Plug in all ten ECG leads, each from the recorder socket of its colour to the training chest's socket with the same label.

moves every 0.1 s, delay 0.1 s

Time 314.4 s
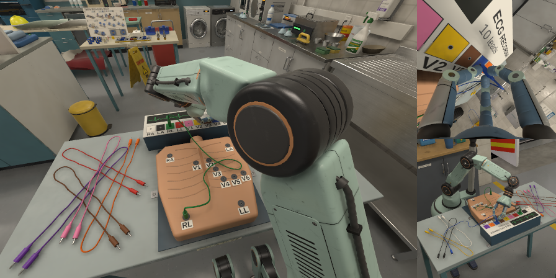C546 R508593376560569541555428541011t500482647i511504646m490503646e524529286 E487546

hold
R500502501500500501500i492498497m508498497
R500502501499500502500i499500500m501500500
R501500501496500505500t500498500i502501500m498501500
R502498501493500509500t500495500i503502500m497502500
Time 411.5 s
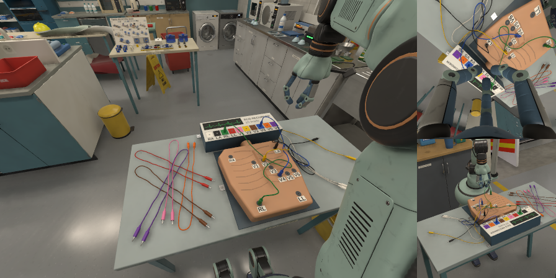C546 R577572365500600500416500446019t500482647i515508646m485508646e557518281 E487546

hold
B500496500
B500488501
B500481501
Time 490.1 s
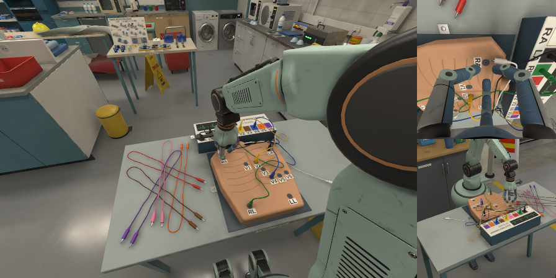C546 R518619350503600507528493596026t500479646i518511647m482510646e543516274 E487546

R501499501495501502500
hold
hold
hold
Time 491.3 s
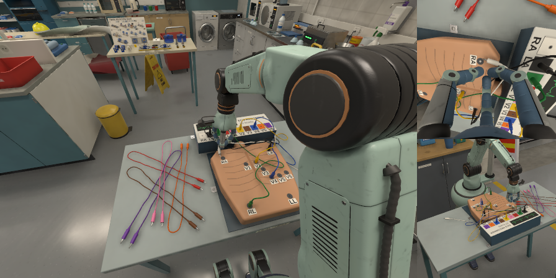C546 R516616358498599483514517598005t500487644i508505642m492505643e541523288 E487546

R497505514489490501500
R497505513489490500500i505503503
R497505511490491500500m498501501
R497505510491492500500
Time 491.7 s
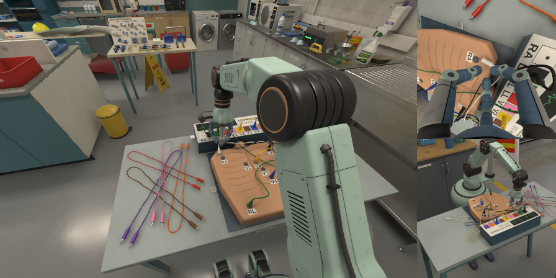C546 R515618363501594466499534594019t500482646i515509646m485509646e537535302 E487546

R497505509493494500500
R498505509496497500500
R498504507
R499502504
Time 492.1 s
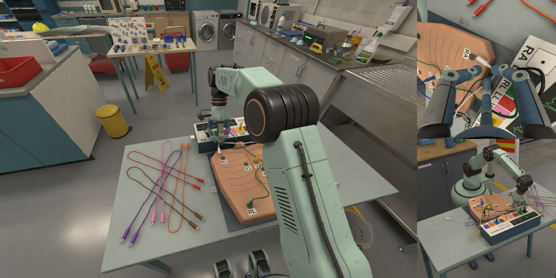C546 R514620366503591458493542590020t500482646i515509647m485509646e535545310 E487546

R499501502500500500500
hold
hold
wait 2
R500499492497497499500
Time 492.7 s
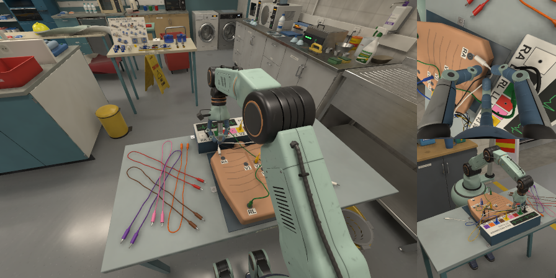C546 R514621367503591458493542590020t500482646i515509647m484509646e534546312 E487546

R500500485494493499500
R500507484493492499500
R500515487493493499500
R500516492495496499500
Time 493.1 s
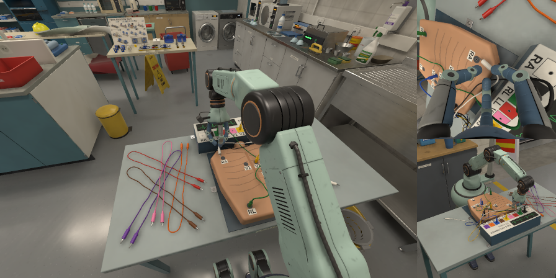C546 R514621362508588453486548587020t500482646i515509647m485509646e533546311 E487546

R501513496
R501508498
hold
hold
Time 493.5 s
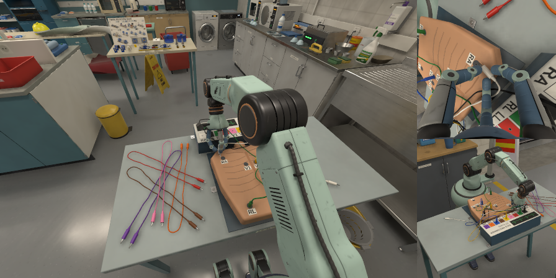C546 R514627360510585449484552584020t500482646i515509647m485509646e532548312 E487546

Ri501501500m505497500
Ri490495495m510495496
Rm510495495
Ri491495496m510494494
Rm511496494
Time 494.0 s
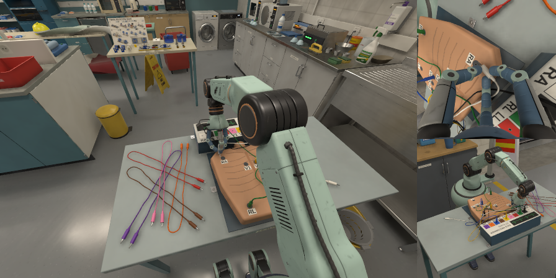C546 R514627360510585449484552584013t500482646i512506645m489505645e532548312 E487546

Ri493498497
Ri492499497m510499495
Rm509500496
hold
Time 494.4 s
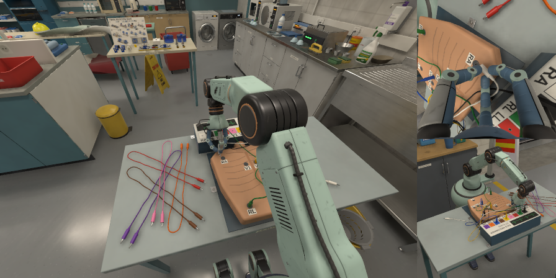C546 R514627360510585449484552584012t500482646i513504645m490503644e532548312 E487546

hold
R500495500
R500491500i491498496
R500493500m508500497
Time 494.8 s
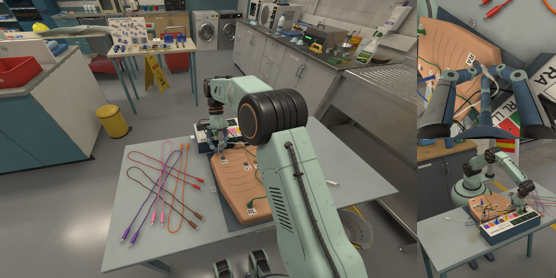C546 R514626360510585449484552584012t500482646i513504645m491503644e532548312 E487546

hold
hold
hold
Ri480493491m520493489
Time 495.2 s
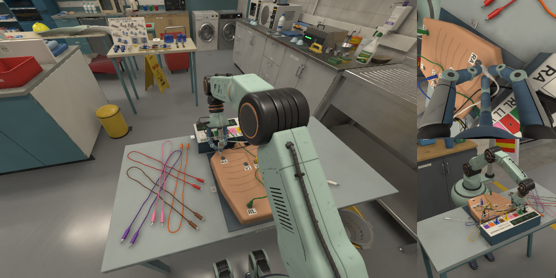C546 R514625360510585449484552584012t500482646i513504645m490503644e532548312 E487546

hold
Rm519495490
Ri480496491m518498491
Rm517500492
